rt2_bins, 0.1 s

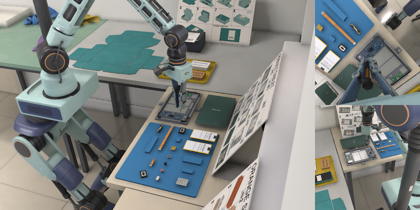R 486 117 848, 1 0 -100, -87 49 -1, 11. Base. Camera 889 -959 1642, -35 75 -57, 93 37 -8

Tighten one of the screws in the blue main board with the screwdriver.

0 129 128 128 128 128 170 244 128 128 128
